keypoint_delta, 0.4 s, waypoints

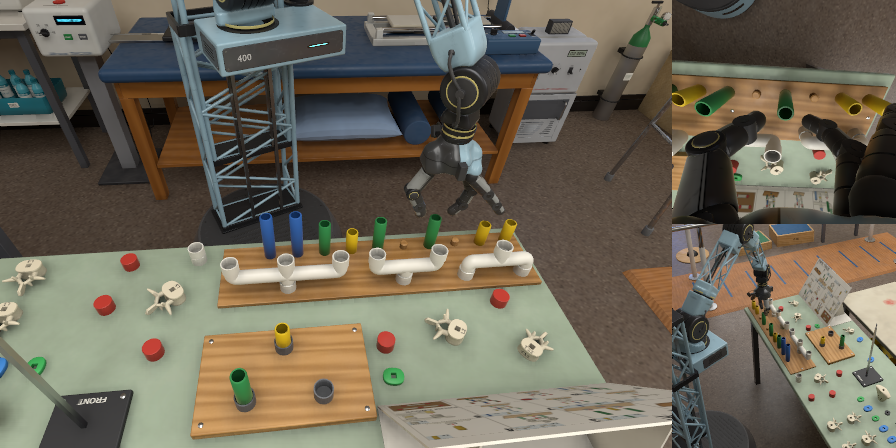R 235 571 663, 0 100 -1, 99 1 11, 48, tips 0 -37 176, 30 125 157, 0 35 178, -30 124 157. Base. Camera 1421, 2 69 73, 100 -2 0

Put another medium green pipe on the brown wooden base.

R502505502497500500506500501t500500500i500500500m500500501r500500501 B500500500
